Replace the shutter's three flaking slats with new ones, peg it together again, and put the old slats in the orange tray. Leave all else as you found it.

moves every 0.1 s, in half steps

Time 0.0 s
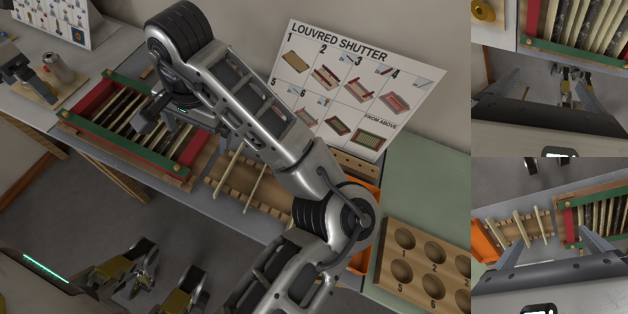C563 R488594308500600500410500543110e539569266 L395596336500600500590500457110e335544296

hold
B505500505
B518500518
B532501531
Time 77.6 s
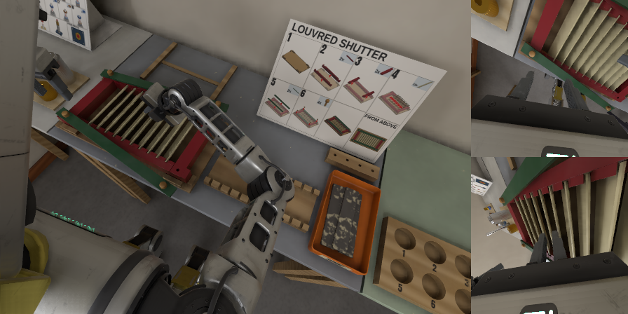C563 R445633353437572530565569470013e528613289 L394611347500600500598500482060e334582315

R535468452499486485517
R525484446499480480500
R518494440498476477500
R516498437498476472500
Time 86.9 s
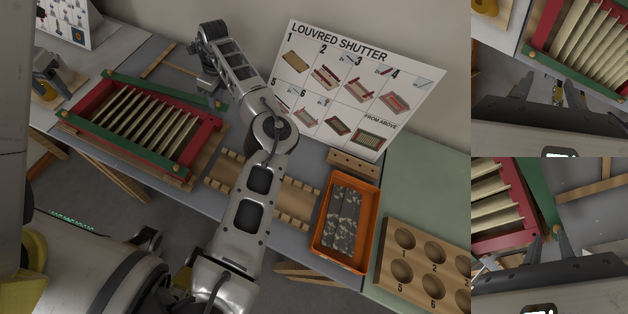C563 R495633367500600499546501589030e521581301 L394611348500600500598500482060e334582315

R506502517502494499500
hold
hold
hold
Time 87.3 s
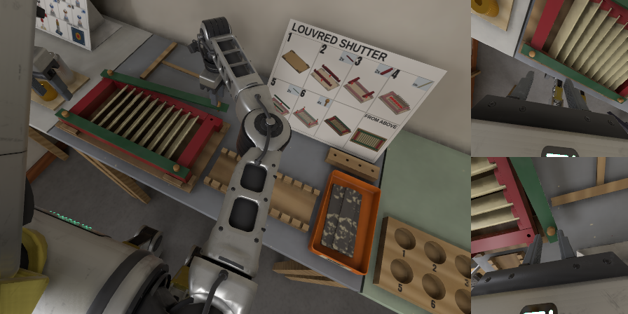C563 R496633369500600499543500590030e519581301 L394611348500600500598500482060e334582315

R501508502
R502518504
R500522504501498502500
R500520504
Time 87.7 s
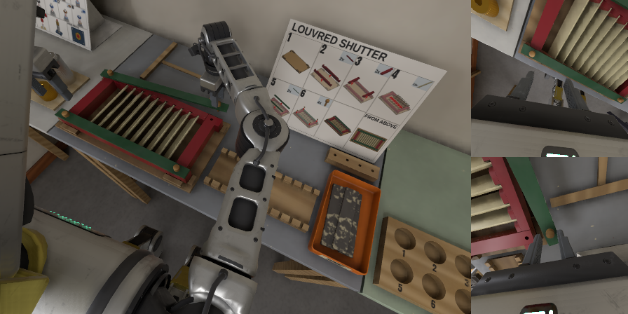C563 R496636370500600500543500590030e519582302 L394611348500600500598500482060e334582315

R501516502
R500514500
hold
hold
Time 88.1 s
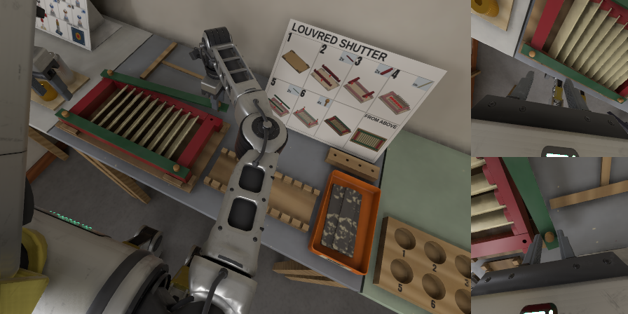C563 R496639370500600500543500591030e518584301 L394611348500600500598500482060e334582315

R500500500500500500470
hold
hold
hold
hold
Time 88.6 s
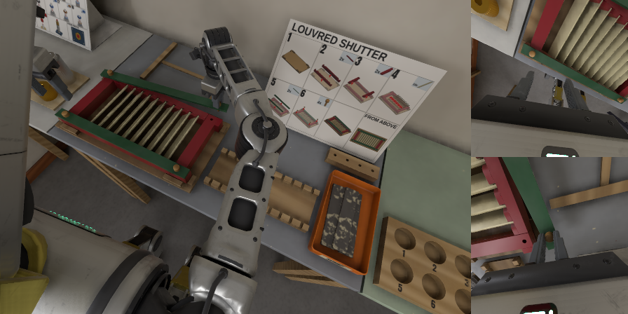C563 R496639370500600500543500591016e518584301 L394611348500600500598500482060e334582315

R496494493
R495486485
R494478478
R491476473
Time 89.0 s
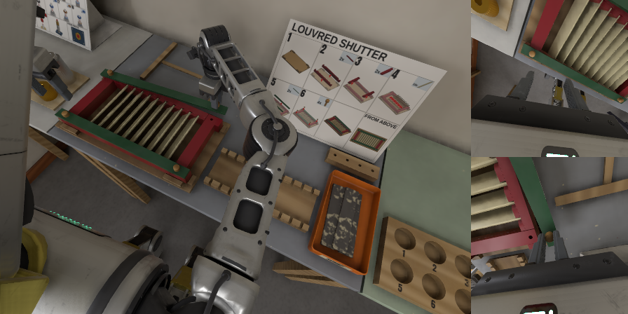C563 R495636366500600500542500591016e522583300 L394611348500600500598500482060e334582315

R490476471
R491478473
R490488474
R490496474
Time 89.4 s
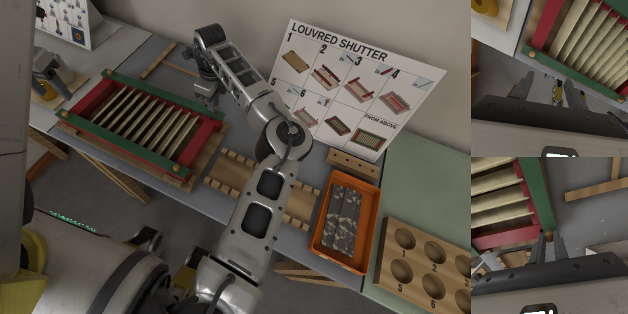C563 R492632360500600500542500591016e528581298 L394611348500600500598500482060e334582315

R492500475
R494500478
R496500487
hold
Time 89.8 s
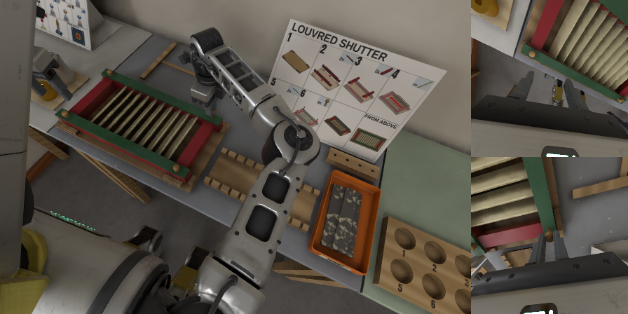C563 R491632357500600500542500591016e531581296 L394611347500600500598500482060e334582315

hold
hold
R498504501
R498508501
R500510500
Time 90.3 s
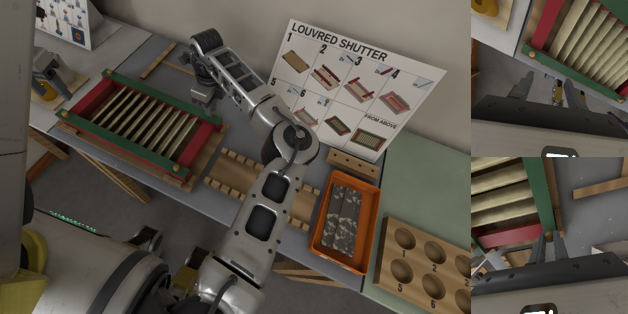C563 R491633357500600500542500591016e531582297 L394611348500600500598500482060e334582315

R500512500
R500516500
R500520500
R500526500
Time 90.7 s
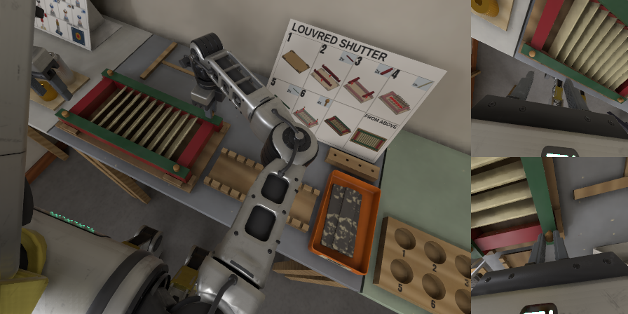C563 R491636357500600500543500591016e531583296 L394611347500600500598500482060e334582315

R500526500
R501532502
R501534502
R501526502
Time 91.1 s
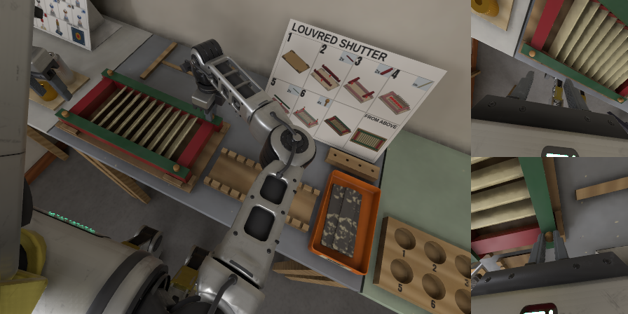C563 R491639357500600500542500591017e531585296 L394611347500600500598500482060e334582315

hold
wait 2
R501510502
R501504502500500500515
R501502502500500500514
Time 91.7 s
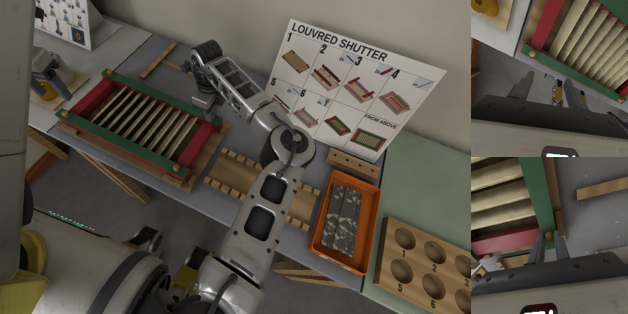C563 R491639357500600500542500591032e531585296 L394611347500600500598500482060e334582315

R500500500
hold
R500498500
R500490500
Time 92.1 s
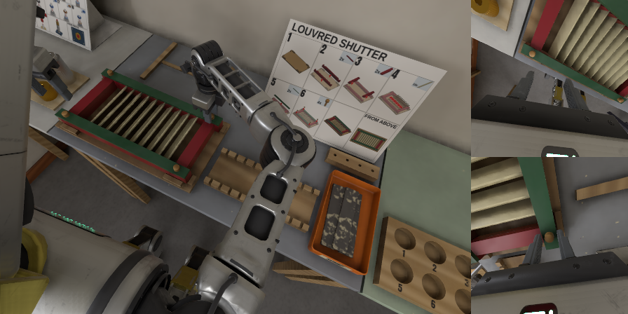C563 R491639357500600500542500591030e531585296 L394611348500600500598500482060e334582315

R500476500
R499452498
R499434494
R494426474
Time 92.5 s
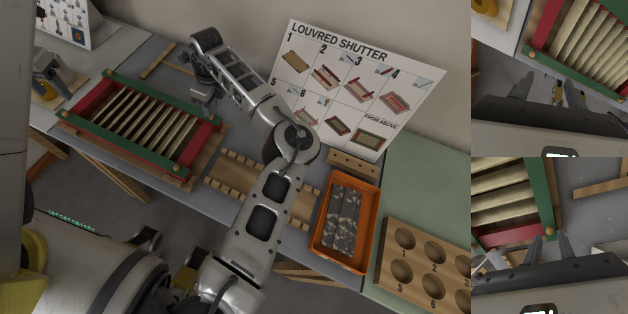C563 R491630356500600500542500591030e531580296 L394611348500600500598500482060e334582315

R490426452500500500530
R486434434
R485446423
R486456425e529466477
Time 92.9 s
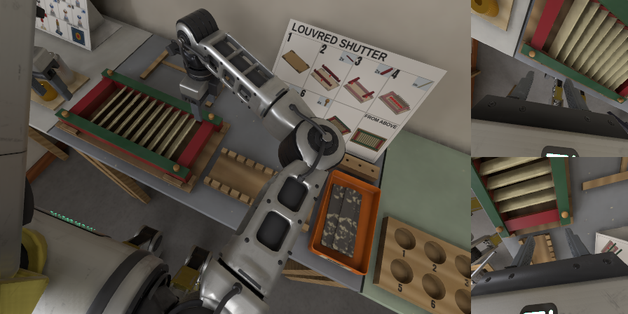C563 R488615343500600501542499591060e538574292 L394611348500600500598500482060e334582315

R486464435e524462477
R491476453
R493486472
R497492488
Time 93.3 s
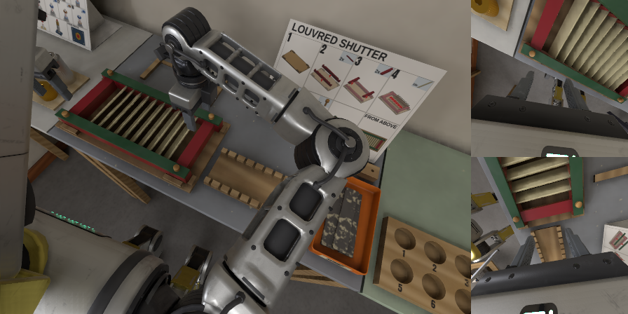C563 R486609332500600501543500591060e542568288 L394611347500600500598500482060e334582315

hold
hold
R500502500
hold
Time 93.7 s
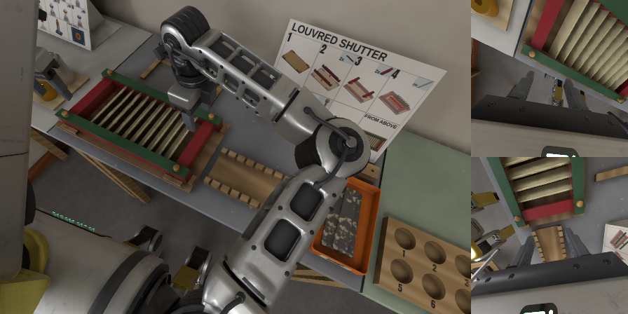C563 R486609332500600500542500591060e542568288 L394611348500600500598500482060e334582315

hold
hold
hold
hold
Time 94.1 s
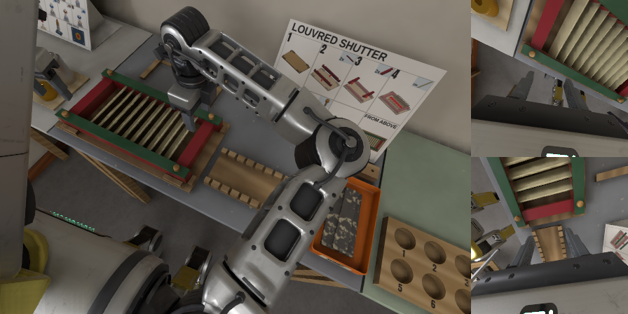C563 R486609332500600500542500591060e542568288 L394611348500600500598500482060e334582315

done
